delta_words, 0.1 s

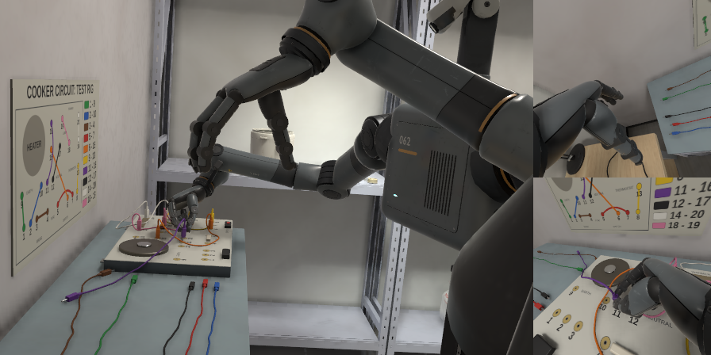R -194 399 1411, 17 73 -66, -98 6 -18, 0, tips 18 35 124, 24 56 125, 6 45 63, -14 43 57. L -20 95 665, 0 100 0, 93 0 36, 96, tips 17 13 122, 29 -106 123, 6 -107 125, -18 -107 121. Base. Camera 468, 1 17 99, 100 -8 0

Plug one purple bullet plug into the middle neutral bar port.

R down 5 tipaway 0t502512496i499487496m500500500r500500500 L right 0 B500500500
